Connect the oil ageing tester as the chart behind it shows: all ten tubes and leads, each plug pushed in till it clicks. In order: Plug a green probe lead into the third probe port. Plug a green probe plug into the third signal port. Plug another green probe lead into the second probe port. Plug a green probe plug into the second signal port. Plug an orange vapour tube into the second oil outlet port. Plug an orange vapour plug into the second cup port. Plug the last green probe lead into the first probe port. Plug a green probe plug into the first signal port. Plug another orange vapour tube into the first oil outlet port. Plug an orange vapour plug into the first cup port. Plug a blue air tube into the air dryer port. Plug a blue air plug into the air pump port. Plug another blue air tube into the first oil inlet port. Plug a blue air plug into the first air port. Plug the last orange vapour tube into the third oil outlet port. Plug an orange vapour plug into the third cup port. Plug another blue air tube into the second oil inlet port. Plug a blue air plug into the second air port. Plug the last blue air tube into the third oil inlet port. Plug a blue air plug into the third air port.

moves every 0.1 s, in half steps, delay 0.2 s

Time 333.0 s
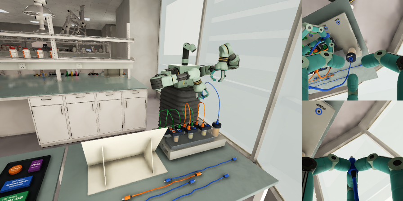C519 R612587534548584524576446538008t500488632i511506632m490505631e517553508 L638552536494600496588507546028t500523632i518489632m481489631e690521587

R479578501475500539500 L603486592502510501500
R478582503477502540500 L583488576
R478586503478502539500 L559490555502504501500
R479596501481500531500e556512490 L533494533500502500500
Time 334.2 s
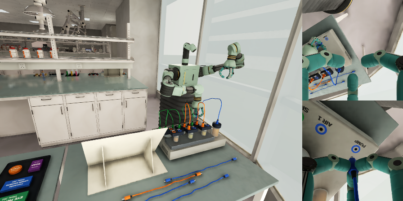C519 R606632534513599504589487545008t500488632i511506632m490505631e536565505 L661550556492600496591508540030t500523633i520489633m480489633e707520607

R508506506
hold
hold
hold
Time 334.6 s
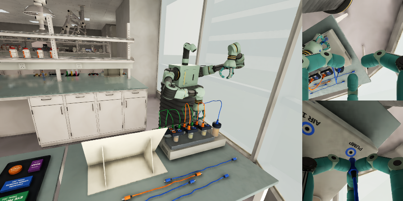C519 R609635536513599504589487545008t500488632i511506632m490505631e538567505 L662550556492600496591509540030t500523633i520489633m480489633e707520607

hold
Ri478489479m518492488
hold
R499496502 L499496502
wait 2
R499498502
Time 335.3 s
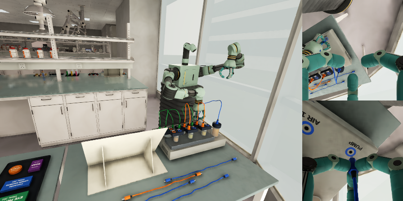C519 R609635535513599504589487545008t500488632i511506632m490505631e538567505 L662549556492600496591509540030t500523633i520489633m480489633e707520607

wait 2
R500504503499500502500
R500510503
R500514503
R500516503
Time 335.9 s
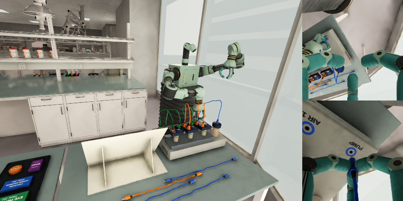C519 R609636535512599503589487545008t500488632i511506632m490505631e539568505 L662549556492600496591508540030t500523633i520489633m480489633e707520607

R499514502t501515487i477489478m518493488
R499514502
R499512502
R499512502
